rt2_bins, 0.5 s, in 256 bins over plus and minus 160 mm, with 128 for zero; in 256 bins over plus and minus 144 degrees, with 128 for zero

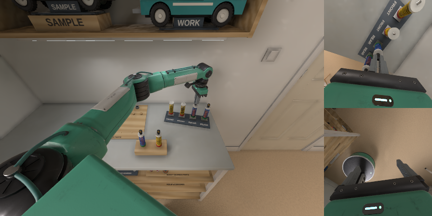R 413 -429 145, 0 0 -100, 0 -100 0, 110. L 771 165 167, 0 0 -100, 73 69 0, 7. Base. Head 31 41. Camera 128 41 659, 64 38 -66, 51 -86 0

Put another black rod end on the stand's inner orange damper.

0 128 128 128 128 128 128 0 128 128 127 128 128 128 255 128 128 128 128 128
